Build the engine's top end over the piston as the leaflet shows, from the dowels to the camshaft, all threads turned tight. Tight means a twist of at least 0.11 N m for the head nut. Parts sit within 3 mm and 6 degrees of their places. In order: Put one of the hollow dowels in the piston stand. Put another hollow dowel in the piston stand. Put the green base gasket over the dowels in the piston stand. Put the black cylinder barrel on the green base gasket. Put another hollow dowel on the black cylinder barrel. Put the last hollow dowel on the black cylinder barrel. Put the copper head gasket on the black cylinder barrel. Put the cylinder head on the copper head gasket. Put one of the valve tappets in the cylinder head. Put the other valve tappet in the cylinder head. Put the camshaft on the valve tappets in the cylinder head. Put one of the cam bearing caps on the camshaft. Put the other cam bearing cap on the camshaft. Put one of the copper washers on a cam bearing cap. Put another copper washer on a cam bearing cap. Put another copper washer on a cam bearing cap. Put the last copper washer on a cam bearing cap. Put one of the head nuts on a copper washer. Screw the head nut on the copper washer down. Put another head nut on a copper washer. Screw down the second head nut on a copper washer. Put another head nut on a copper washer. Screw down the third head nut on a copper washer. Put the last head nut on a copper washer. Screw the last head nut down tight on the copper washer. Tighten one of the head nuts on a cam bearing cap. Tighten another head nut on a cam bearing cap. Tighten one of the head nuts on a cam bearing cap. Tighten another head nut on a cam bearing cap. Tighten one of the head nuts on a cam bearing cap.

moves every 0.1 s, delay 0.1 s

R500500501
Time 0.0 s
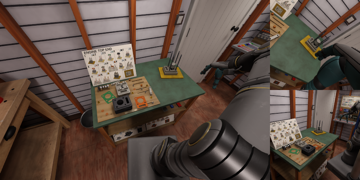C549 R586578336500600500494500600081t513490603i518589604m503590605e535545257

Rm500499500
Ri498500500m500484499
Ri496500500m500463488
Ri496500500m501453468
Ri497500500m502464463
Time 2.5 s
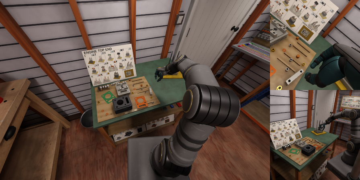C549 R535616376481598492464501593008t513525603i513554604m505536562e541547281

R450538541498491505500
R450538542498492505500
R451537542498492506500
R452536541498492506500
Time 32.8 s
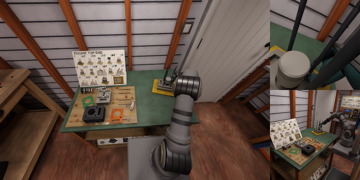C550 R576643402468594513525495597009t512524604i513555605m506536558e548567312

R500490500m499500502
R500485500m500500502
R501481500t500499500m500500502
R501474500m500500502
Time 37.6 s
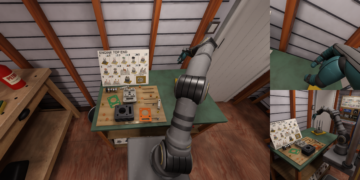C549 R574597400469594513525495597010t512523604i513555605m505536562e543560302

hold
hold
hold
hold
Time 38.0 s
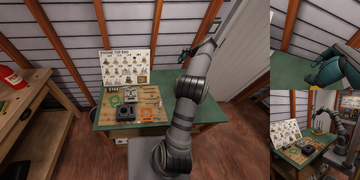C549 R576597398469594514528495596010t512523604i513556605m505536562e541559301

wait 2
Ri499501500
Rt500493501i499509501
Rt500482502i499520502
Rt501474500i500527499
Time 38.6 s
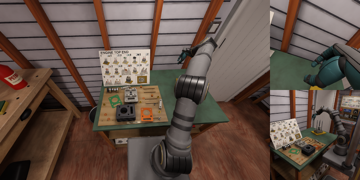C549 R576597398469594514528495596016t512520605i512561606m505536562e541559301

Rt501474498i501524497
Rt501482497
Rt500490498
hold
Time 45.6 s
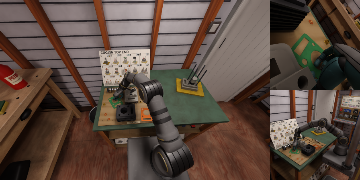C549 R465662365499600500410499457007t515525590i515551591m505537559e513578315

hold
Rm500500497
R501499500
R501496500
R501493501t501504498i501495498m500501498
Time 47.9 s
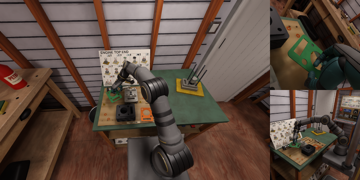C549 R465641365500600500410499457006t515525590i515551592m505537556e516570310

B500462500
B500453500
B500446500
B500440500
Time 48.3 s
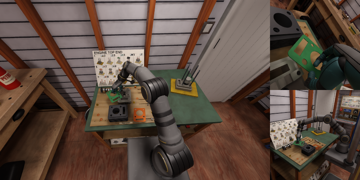C549 R467640365500600500410500456006t515525590i515551592m505537556e518569311

B500435500
B500431500
B500428500
B501428500
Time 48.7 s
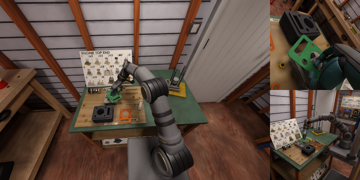C550 R472641361500600500411500455006t515525590i515551592m505537556e523570307

B501428500
B500430500
B500433500
B500438500
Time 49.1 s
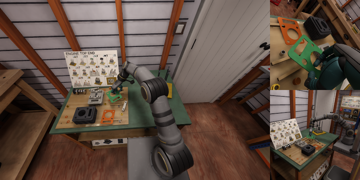C549 R471640367500600500411500454006t515525590i515551592m505537556e522569313

B500444500
B500451500
B500460500
B500469500
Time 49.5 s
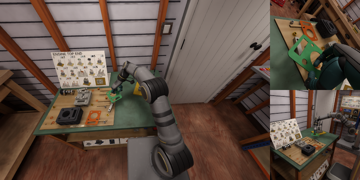C550 R468644364500600500411499455006t515525590i515551592m505537556e519573310

B500478500
B500488500
hold
hold
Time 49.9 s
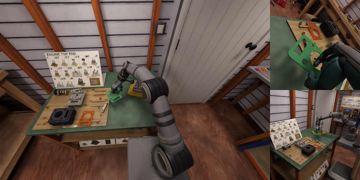C549 R467643363499600500411499455006t515525590i515551592m505537556e518572309

hold
hold
hold
R505494502500506500500
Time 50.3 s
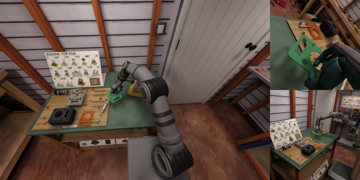C549 R467643363500600500411500455006t515525590i515551592m505537556e519572309

R510487504500514500500
R517477506500524500500
R521470508500531500500
R526464510500538500500
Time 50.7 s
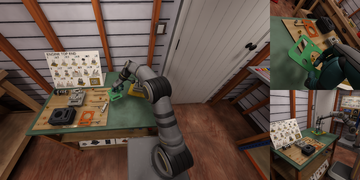C549 R470639364500600500405500467006t515525590i515551592m505537556e521568306

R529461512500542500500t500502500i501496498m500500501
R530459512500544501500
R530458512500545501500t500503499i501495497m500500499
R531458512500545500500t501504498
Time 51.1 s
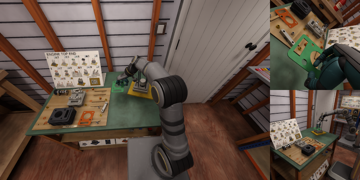C549 R479627368500600500401500515007t515525591i515551592m505537556e526558295

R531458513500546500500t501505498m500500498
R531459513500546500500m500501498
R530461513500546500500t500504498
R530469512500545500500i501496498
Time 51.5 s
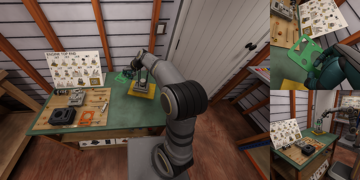C549 R489612372499600500424499565007t515524591i515550591m505537554e530551282

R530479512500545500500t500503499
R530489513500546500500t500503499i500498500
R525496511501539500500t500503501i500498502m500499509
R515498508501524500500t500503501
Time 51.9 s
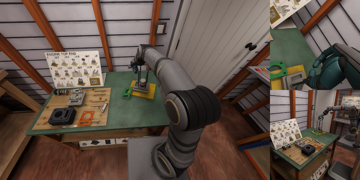C549 R500604376499600500469500595000t515529589i516546589m505538554e531550277

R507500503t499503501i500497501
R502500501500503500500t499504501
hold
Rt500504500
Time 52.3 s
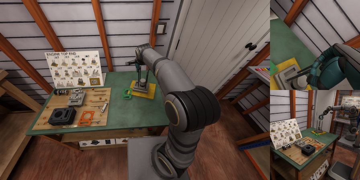C549 R504603378500600501490499599000t514533590i516544591m505537562e530550277

Rt500501499i500498499
R499502500m500500499
R495511498501502498500t501496499i500503499
R489522496501503496500t500491501i499510500m499500500
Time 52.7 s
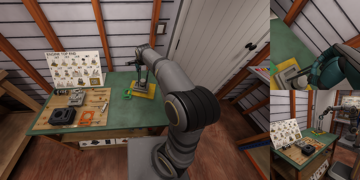C549 R503604378500600501490499600000t514533590i516544591m505537562e530550277

R483536493502505493500t500488501i498514500m500500501
R479548492502506492500t499490501
R476560491502506491500
R475567491502506491500t500497499
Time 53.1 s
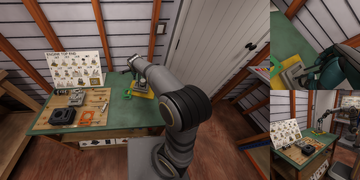C549 R498617376508600503497497600012t514522591i514557591m505537562e527550277

R475570491501506491500t500499499
R477568492501506491500
R480560493501506492500
R484550494501505494500
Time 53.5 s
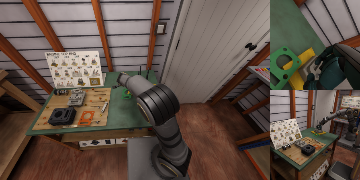C549 R489641373519598503503496600014t514521590i514558591m505537563e514556283

R490537496501503497500
R496526498
R499514500
R500506500500500500500
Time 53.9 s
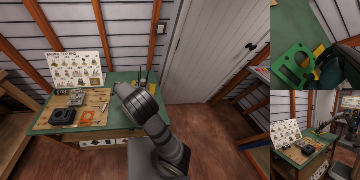C549 R486654371524597504507495600014t514521590i514558591m505537563e504562286

hold
R501499500
hold
R500501501
R495506501499500500500
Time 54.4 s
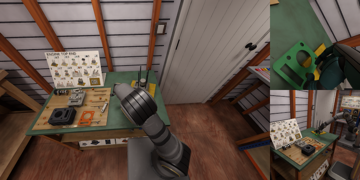C549 R486654371524597504507495600014t514521590i514558591m505537563e503563286

R490511501498501499500
R488514501
R489515501498501499500
R493515501
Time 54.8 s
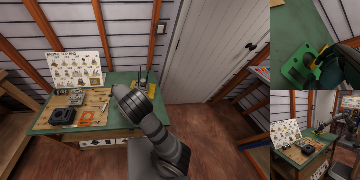C549 R483658371525597502507496600014t514521590i514558591m505537563e501566288

R497513500
R500511501
R501508500
hold
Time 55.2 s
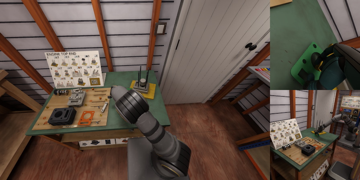C549 R481663371525597501508497600014t514521590i514558591m505537563e498569289

hold
hold
Rt501504500i501496500
Rt501505500i501495500
hold
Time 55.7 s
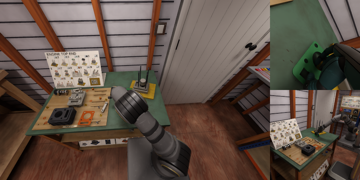C549 R481664371525597501508497600012t514522590i515556591m505537563e497570289

Ri500495500
Rt500498500i499500500
Rt500500499i500498499m500500499
Rt500502498i501497498m500500497
Rt500504498i501495498
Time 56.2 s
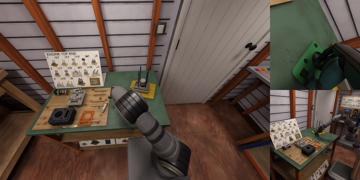C549 R481664371525597501508497600009t515524590i515553591m505537562e497570289

Rt500504499m500500497
Rm500500497
hold
Rm500500497
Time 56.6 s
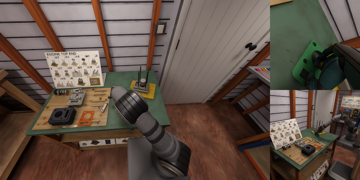C549 R481664371525597501508497600008t515524590i515552591m505537559e497570289

R501499501
R501495501
R501491500m500500498
R501488500
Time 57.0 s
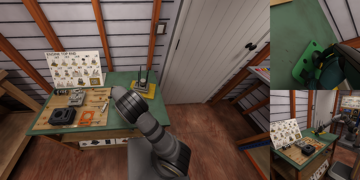C549 R481663372525597501508497600008t514524591i515552591m505537556e498569289

R501486500
R501480500m500501498
R501471500
R501459500
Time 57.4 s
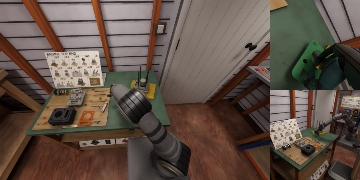C549 R481657371525597501508497600008t514524591i515552591m505537553e500567288

R501449501
R501442501
R501439500
R501437500
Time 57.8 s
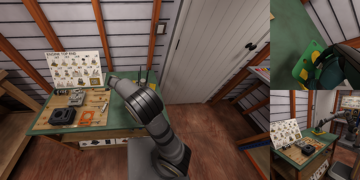C549 R481640372525597501507497600008t514524591i515552591m505538553e506561285

R501437500
R501438500
R501441500t501505498i501495498
R501449500
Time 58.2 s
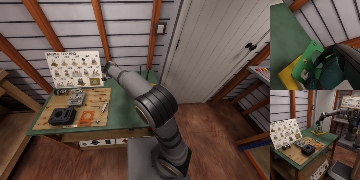C549 R481618371525597501507497600008t514524591i515552591m505538553e513556282

R500462500t501506498i501494498
R498483497500502501500
R496505492500505502500
R492525486500509504500
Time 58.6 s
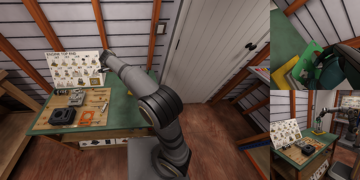C549 R481606371524597500509497600008t515524591i515552592m505538553e515554281

R490538482500512506500
R488545480500514507500
R488548479500514507500
R487549478501514507500
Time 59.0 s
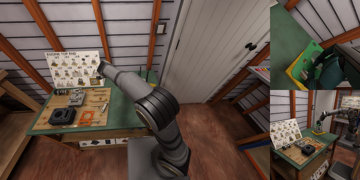C549 R477619364518598498523498597008t515524591i515552592m505538553e513555280

R487549478501514507500
R487549478501514507500e480509497
R487549478501514507500
R488548478502514507500
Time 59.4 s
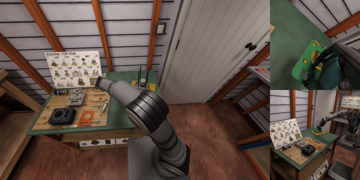C549 R471637356509600496539500592008t515524591i515552592m505538553e508557279

R488547478502514506500
R488546479502513506500
R490542481502512505500
R494535487502508504500
